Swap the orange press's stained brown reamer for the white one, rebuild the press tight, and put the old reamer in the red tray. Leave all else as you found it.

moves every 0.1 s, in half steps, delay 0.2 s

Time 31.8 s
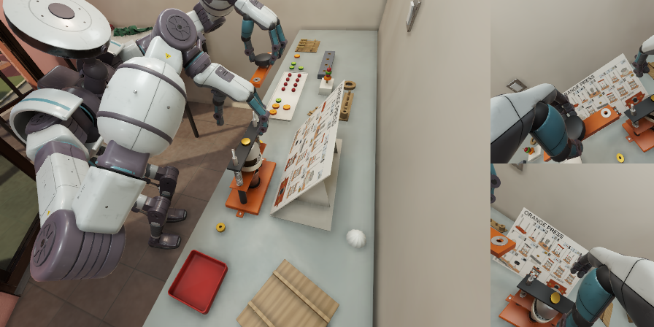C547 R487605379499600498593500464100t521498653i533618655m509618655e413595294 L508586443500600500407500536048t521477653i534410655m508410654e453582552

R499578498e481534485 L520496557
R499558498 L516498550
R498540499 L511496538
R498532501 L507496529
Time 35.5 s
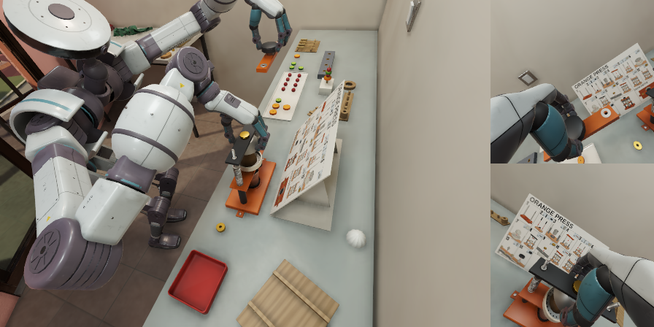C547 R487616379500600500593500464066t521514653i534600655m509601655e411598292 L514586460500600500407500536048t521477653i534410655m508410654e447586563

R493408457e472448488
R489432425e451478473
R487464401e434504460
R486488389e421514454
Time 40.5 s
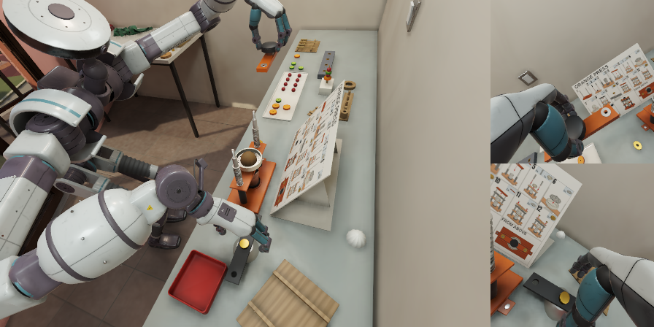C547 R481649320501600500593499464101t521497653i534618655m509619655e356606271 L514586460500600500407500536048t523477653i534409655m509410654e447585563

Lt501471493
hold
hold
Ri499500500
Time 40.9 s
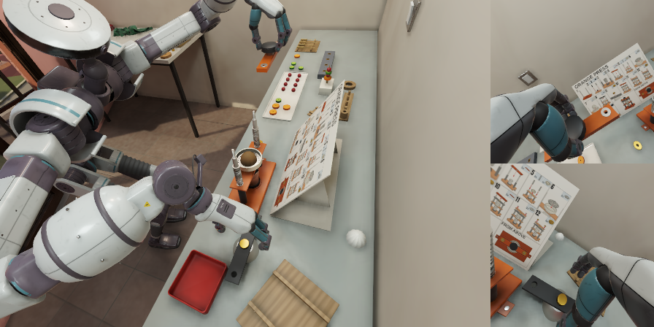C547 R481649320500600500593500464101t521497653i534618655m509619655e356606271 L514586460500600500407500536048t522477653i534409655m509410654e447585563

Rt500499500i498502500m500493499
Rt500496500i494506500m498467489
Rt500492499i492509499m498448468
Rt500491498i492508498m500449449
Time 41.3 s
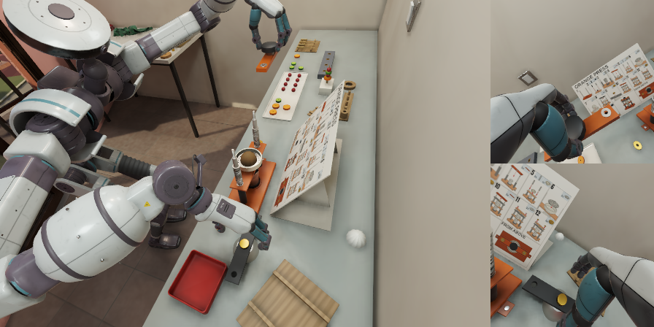C547 R481649320500600500593500464098t521496653i532621655m508608653e356606271 L514586460500600500407500536048t522477653i534409655m509410655e447585563

Ri493505498m502468451
Rt500496499
hold
Rm500499496
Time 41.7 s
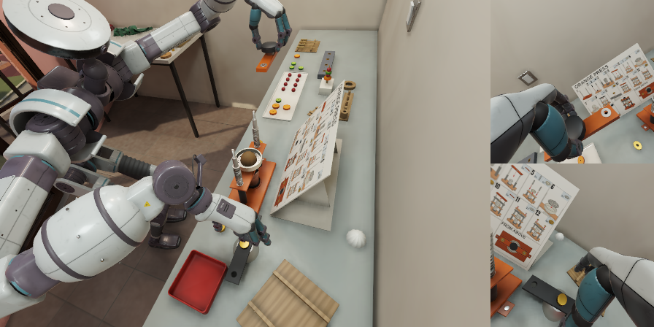C547 R481649320500600500593500464085t521487652i522630653m509555597e356606271 L514586460500600500407500536048t522477653i534409655m509410655e447585563

hold
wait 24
R499494502t500503501i499496501
R501470511500498500500t500509502i499490502
R503442521500496500500t500512502i500487502
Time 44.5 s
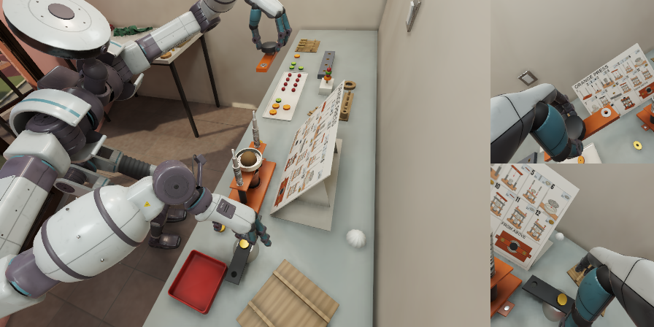C547 R481648321500600500593500464085t521487652i522629653m509554593e356606271 L514586460500600500407500536048t522477653i534409655m509410655e447585563

R502424530500494500500t500514501i500487501
R502418532500494500500t500511500i500488500
R503414534500494500500t500509500i500489500e534482503
R504414532500494500500t500509500i500489500
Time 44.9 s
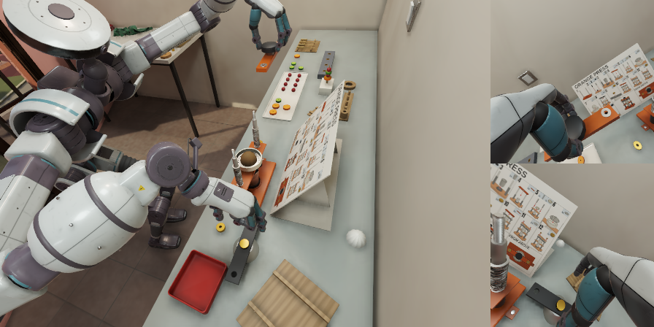C547 R481633326501600500595499468061t521502654i521613655m509554593e361605272 L514586460500600500407500536048t522477653i534409655m509410655e447585563

R504412532499492502500t500510500i500489500
R503416534499492502500t500509500i500489500
R503416534500494500500t500509500i500489500
R503418536502494501500t500509500i500495500
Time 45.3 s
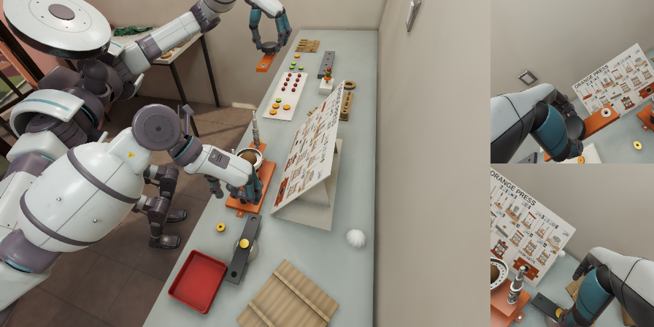C547 R482615333500600500596499473044t521513654i521599655m509554593e370601274 L514586460500600500407500536048t522477653i534409655m509410655e447586562

R506424547502492501500t500509500i500495500
R508434562500492500500t500500499i500495499e563472521
R509452575499494502500t501510498i502484497m500500497e566472524
R511470584499494502500t500501500i500499500m500500499e568478526
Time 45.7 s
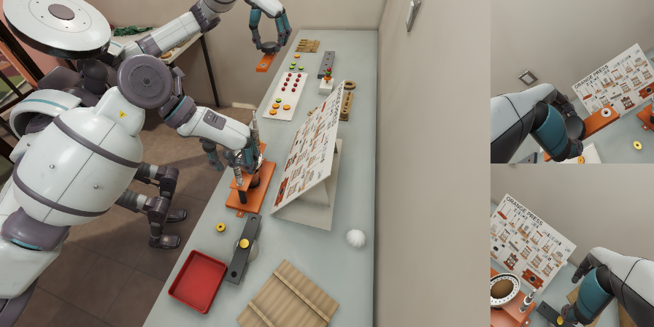C547 R483599343501600500598500478031t521522654i522592655m509554593e382596278 L514586460500600500407500536048t522477653i534409655m509410655e447585563

R512486588500494500500t500500501i500502500m500500501e566482530 Le502500501
R511496590500494500500t500500501i499508502m500500502e564486532
R509506589500492500500e564490533
R510518586500492500500e556496531
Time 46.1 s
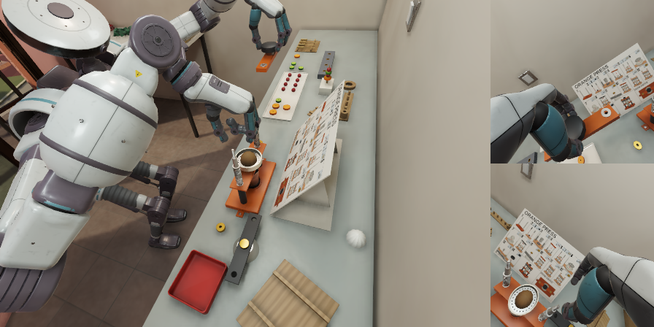C547 R485594362500600500598500482029t521523654i522589654m509554593e397592284 L514586460500600500407500536048t522477653i534409655m509410655e447585563

R510540573e543506524
R506564555e527520514
R502580532500498500500e506530500
R501588511e492536492
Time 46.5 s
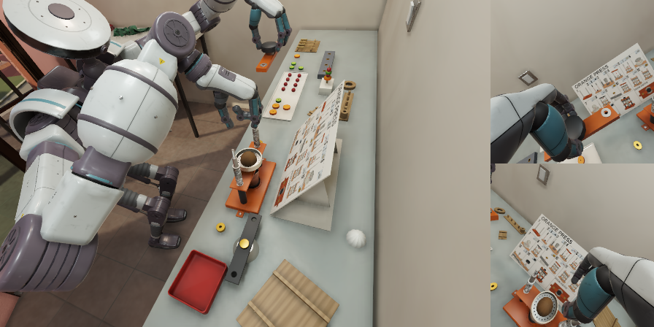C547 R487603378500600499599500486027t522525654i522591655m509554593e407593290 L514586460500600500407500536048t522477653i534409655m509410655e447586563

R499584502e483536485
R498578499e483530487
R498558499
R498540499
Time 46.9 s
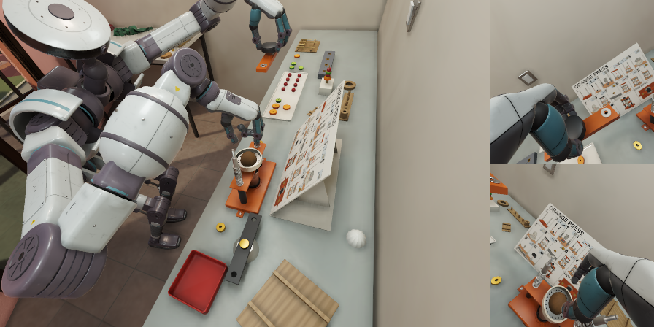C547 R488621380500600499599500486027t522525654i522591655m509554593e404600288 L514586460500600500407500536048t522477653i534409655m509409655e447586563

R500520500
R500506500
hold
hold
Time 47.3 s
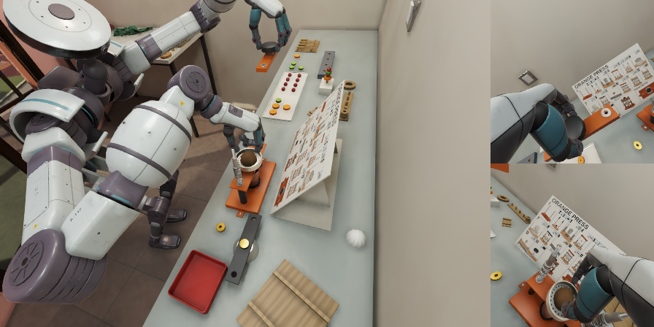C547 R488627380500600500599500486027t522525654i522591655m509554593e403602287 L514586460500600500407500536048t522477653i534409655m509409655e447585563

hold
R498512499
R497524497500498500500
R499528498
R498522499501498498500
R498518501
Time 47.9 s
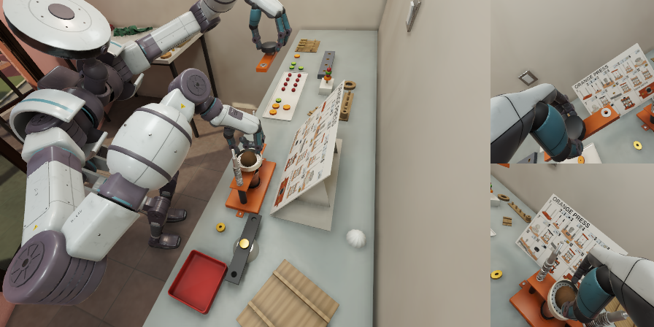C547 R487630379500600500599500487027t522525654i522591655m509554593e402604286 L514586460500600500407500536048t522477653i534409655m509409655e447585563

R498514499
hold
hold
R500500500
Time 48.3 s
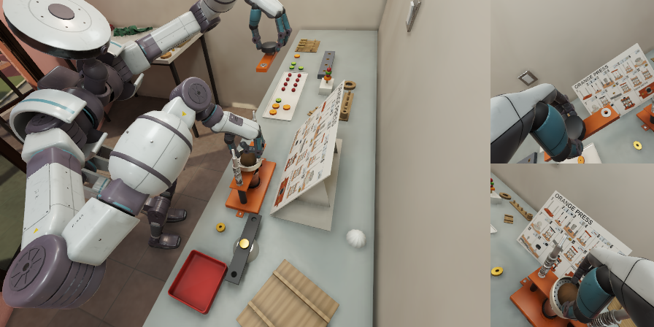C547 R487634379500600500599500488026t522526653i522591655m509554593e401605286 L514586460500600500407500536048t522477653i534409655m509409655e447585563

Rt499499500
hold
Rt499498500
Rt499502500i500496500
Rt500505500i501493500
Ri501493500
Rt501503499i501495499
Rt501509498i501489497m500500497
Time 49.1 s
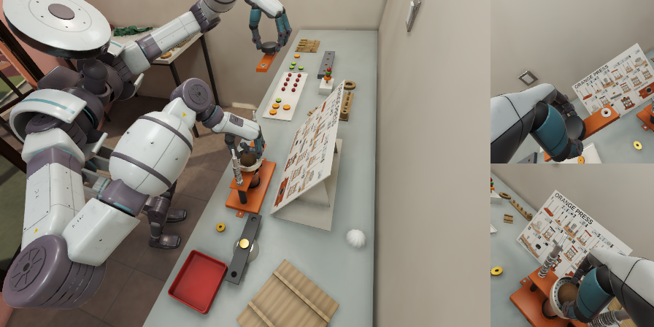C547 R487634379500600500599500488024t521527654i522589655m509554593e401605286 L514586460500600500407500536048t522477653i534409655m509409655e447585563

Rt501516497i502483496m500499496
Rt501519496i502482496
R500498500t502519496m500500496
R500494500t502519496i503482496m500500496
R500484500m500500496
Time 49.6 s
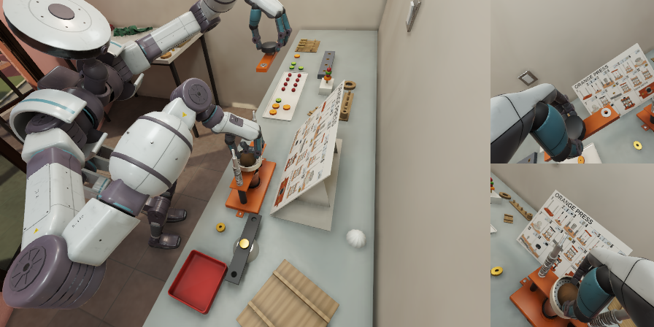C547 R487634379500600500599500488021t521528653i522586655m509554589e401605286 L514586460500600500407500536048t522477653i534409655m509409655e447585563

R498474499m500500496
R498468501
R499460502m500500496e504480501
R500444500
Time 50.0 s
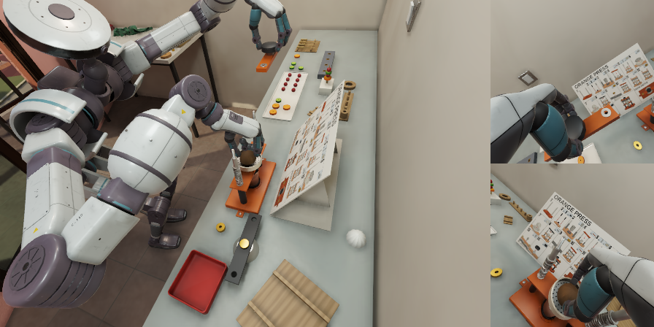C547 R487630379501600500599499488021t521528653i523586655m509554584e402604286 L514586460500600500407500536048t522477653i534409655m509409655e447585563

R498426499m500500497
R499408498
R496394493m500501498e512458509
R486398474e494456500
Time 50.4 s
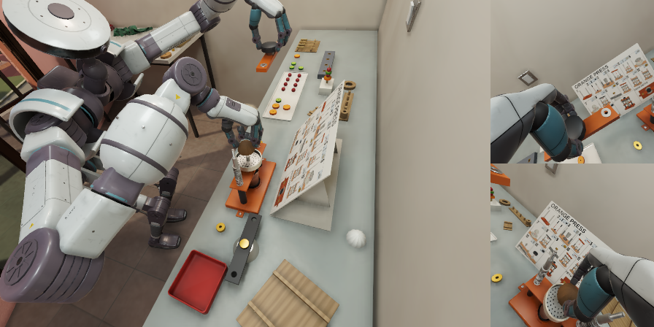C547 R487616379501600500599499488021t521528653i523586655m509554581e405598288 L514586460500600500407500536048t522477653i534409655m509409655e447585563

R474412450e471470486
R460442423e438492467
R452470407e414504456
R448494399e401516453
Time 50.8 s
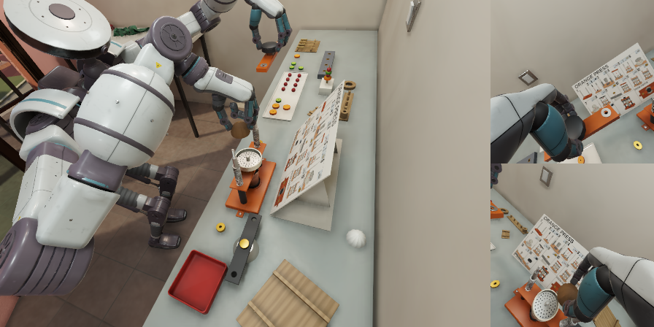C547 R483596372501600500599499488022t521528653i523586655m509555579e398591285 L514586460500600500407500536048t522477653i534409655m509409655e447585563

R448506401e395520458
R451524404e390522462
R452536407e385524467
R455550413e383524473
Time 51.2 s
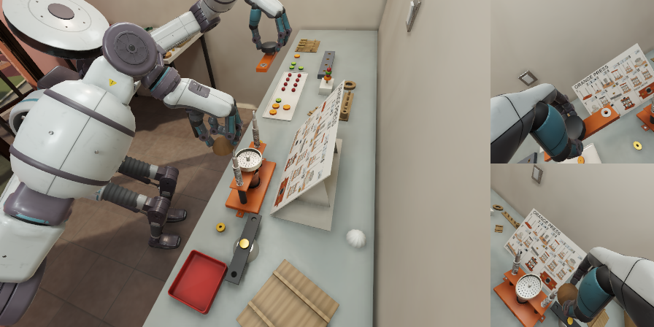C547 R473596350501600500599499488022t521528653i523586655m509555579e375596276 L514586460500600500407500536048t522477653i534409655m509409655e447586563

R460564419
R462574424
R463578428
R463578428
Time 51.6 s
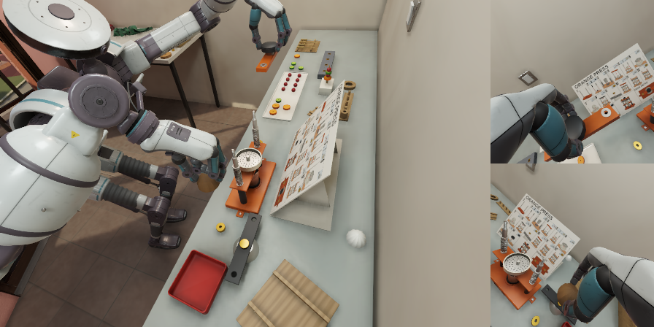C547 R464608332500600500599500488022t521528653i523586655m509555579e350600271 L514586460500600500407500536048t522477653i534409655m509409655e447585563

R463578430
R463580430
R465580431500502500500e410504511
R465580431t503519496m500501499
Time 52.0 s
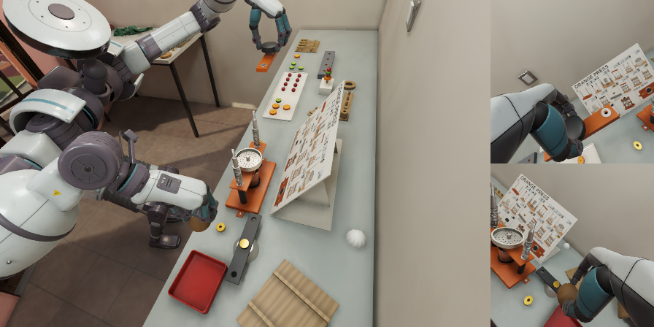C547 R456625317500600500599500488022t521528653i523586655m509555579e327601272 L514586460500600500407500536048t522477653i534409655m509409655e447585563

R468582435
R474584452
R482578468
R490562483
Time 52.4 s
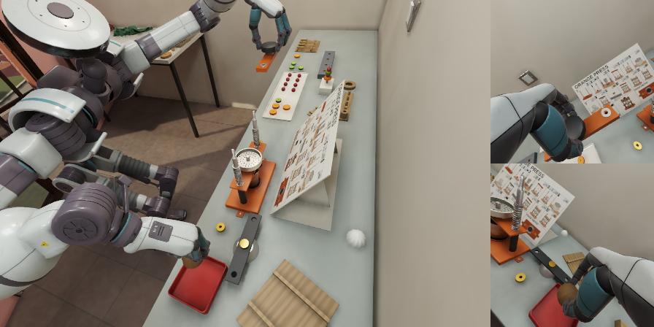C547 R449643302500600500599500487022t522528653i523586655m509556578e312600275 L514586460500600500407500536048t522477653i534409655m509409655e447585563

R497546495e491504502 Lm500513496
R500524500
R500508500
hold
